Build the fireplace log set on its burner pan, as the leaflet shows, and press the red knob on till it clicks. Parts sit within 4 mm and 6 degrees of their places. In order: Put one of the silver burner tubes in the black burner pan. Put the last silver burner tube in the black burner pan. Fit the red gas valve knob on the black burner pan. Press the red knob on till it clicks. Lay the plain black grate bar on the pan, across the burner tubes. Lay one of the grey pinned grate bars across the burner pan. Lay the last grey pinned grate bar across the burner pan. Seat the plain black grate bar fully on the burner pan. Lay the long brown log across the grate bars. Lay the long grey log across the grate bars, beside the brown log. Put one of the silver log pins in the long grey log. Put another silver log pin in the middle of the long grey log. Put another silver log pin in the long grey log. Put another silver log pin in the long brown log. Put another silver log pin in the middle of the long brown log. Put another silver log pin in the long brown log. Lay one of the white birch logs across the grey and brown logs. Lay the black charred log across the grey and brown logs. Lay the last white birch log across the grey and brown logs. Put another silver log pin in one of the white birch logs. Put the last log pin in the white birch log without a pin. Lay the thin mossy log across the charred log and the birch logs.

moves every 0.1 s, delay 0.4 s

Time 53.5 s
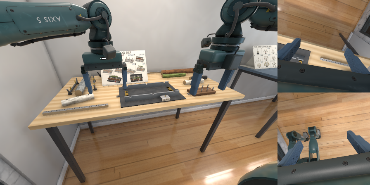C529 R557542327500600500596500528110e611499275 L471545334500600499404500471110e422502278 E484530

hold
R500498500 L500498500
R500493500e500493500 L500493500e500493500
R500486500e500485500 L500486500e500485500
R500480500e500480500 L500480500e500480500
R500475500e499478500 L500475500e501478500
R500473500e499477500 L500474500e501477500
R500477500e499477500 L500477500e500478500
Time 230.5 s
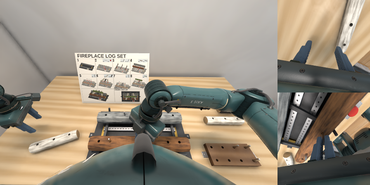C545 R498603286477595478569501428006e585564300 L383608305500600500527500404058e364536234 E502546

R500500500500500500514
hold
hold
hold
R501492500
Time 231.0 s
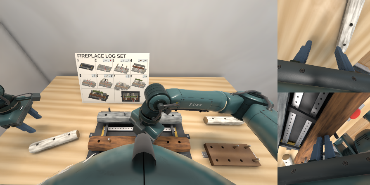C545 R498605286477595478569501428006e585565300 L383608305500600500527500404058e364536234 E502546

R502479500
R514475500501498499504
R535481500501495499500
R551491500502493499500
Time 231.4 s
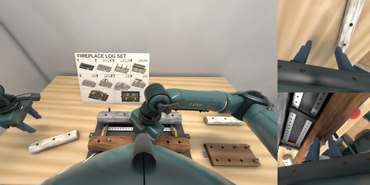C545 R498605286477595478569501428020e585565300 L383608305500600500527500404058e364536234 E502546

R558498499502492499500
R559503499502492498500
R560505499502492498500
R562506499502491498500
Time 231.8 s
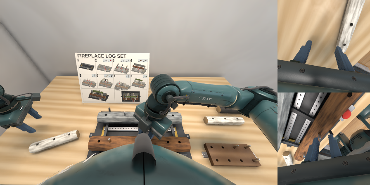C545 R506597286478595479572501430024e591560299 L383609305501600500527500404058e364536234 E502546

R563507499502491499500
R562507499501492499500
R561507500501492498500
R561507500502491498500
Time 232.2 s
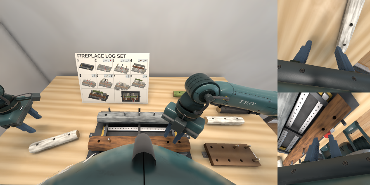C545 R530597286482596480579502439024e613556283 L383609305501600500527500404058e364536234 E502546

R562507500502491498500
R562507500502492498500
R562507500502492498500
R560509500502491498500
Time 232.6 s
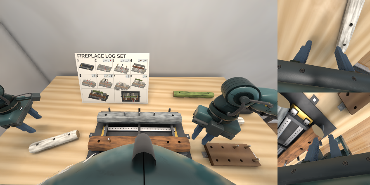C545 R557600285486597481586502449024e629548258 L383608305501600500527500404058e364536234 E502546

R558512499501491498500
R549515499501493498500
R534516500501495499500
R519513500
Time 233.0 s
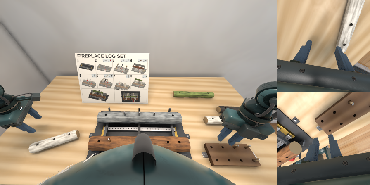C545 R584603286491598483592502460024e634538236 L383608305501600500527500404058e364536234 E502546

R507507501
R501502500500500499500
hold
hold
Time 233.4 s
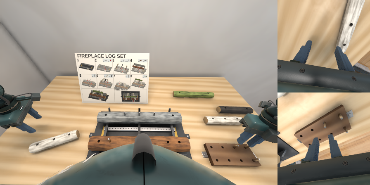C545 R604609285494598483596501470024e634533227 L383608305500600500527500404058e364536234 E502546

hold
R499513502500499500500
R499526504500498500500
R499529503500498500500
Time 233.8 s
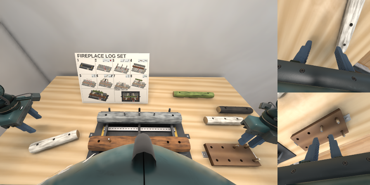C545 R606610285495598483596500471024e634533227 L383608305500600500527500404058e364536234 E502546

R499524502501499500476
R500514501
R500505500500500500500
hold
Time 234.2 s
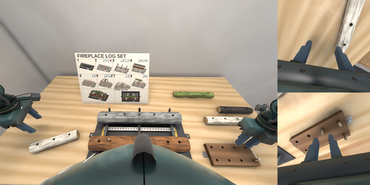C545 R606616286495598483596500472024e634535230 L383608305500600500527500404058e364536234 E502546

hold
hold
R500497500
R500484500
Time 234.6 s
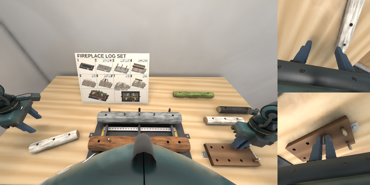C545 R606623286495599484596500473008e634537232 L383608305500600500527500404058e364536234 E502546

R497470500
R487460499
R476456499
R462462499
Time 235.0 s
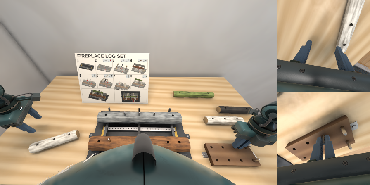C545 R606621286495599483596500473007e634537232 L383608305500600500527500404058e364536234 E502546

R450472500
R442481500
R439488500e497522546
R438492499
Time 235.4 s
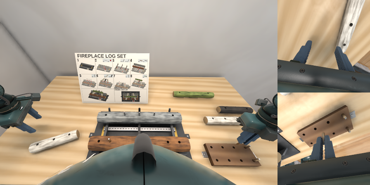C545 R599604286496599484596500473007e634534229 L383608305500600500527500404058e364536234 E502546

R437494500
R436495500
R437495500e466521568
R437495500e459516566
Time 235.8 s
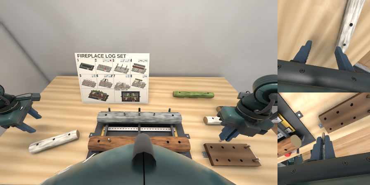C545 R574597286496599484596500473007e633541243 L383608305500600500527500404058e364536234 E502546

R439495500
R451496500
R466497499
R483499499
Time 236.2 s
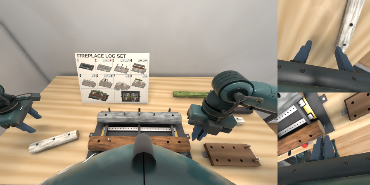C545 R547594286495598483596500473007e623551271 L383608305500600500527500404058e364536234 E502546

R494500500
hold
hold
R500509500
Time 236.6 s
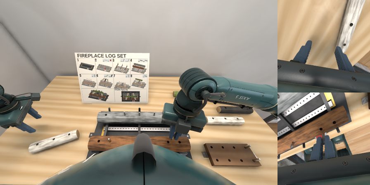C545 R528593286495598483596501473007e605555291 L383608305500600500527500404058e364536234 E502546

R500518501
R500521501
R500519500500500500500
R501517500
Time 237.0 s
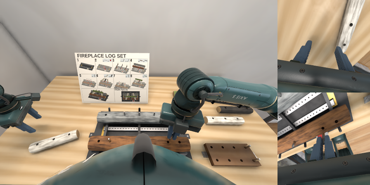C545 R527593286494598483596501473007e603555292 L383608305500600500527500404058e364536234 E502546

R501515501
R500509501
R500503500
hold
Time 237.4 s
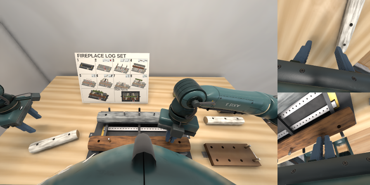C545 R527602286494598483596501473007e604559290 L383608305500600500527500404058e364536234 E502546

hold
R500500500500500500513
hold
hold
hold
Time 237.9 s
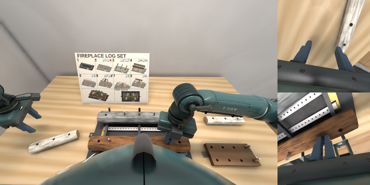C545 R527605286494598483596501473007e605561289 L383608305500600500527500404058e364536234 E502546

R501492500
R502478501500501500500
R514475506500507499538
R533484514501516497500
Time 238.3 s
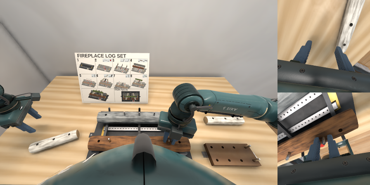C545 R527605286494598483596501473020e604561289 L383608305500600500527500404058e364536234 E502546

R549495521502523495500
R555502524502526495500
R556507524502527496500
R556510525503528496500
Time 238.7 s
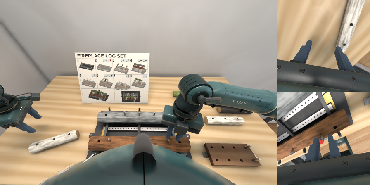C545 R532597288494599484594500466027e607558289 L383608305501600500527500404058e364536234 E502546

R557511525503528496500
R557511525503528496500
R557511525503528496500
R557511525503527497500
